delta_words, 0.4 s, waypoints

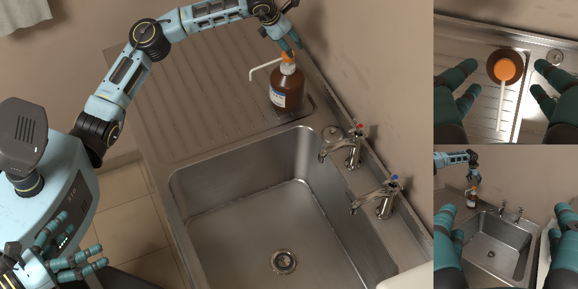R -333 1022 522, 74 7 66, 65 -28 -70, 112, tips 19 -66 131, 19 66 131, -19 66 131, -19 -66 131. L 111 1246 1244, 35 91 21, 52 0 -85, 66, tips 19 41 131, 19 -41 131, -19 -41 131, -19 41 131. Camera 2416, -6 81 58, 100 7 0

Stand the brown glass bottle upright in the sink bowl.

R right 0 tipaway 0 L right 4 down 50 away 4 close 14t500491500i500507500m500507500r500493500
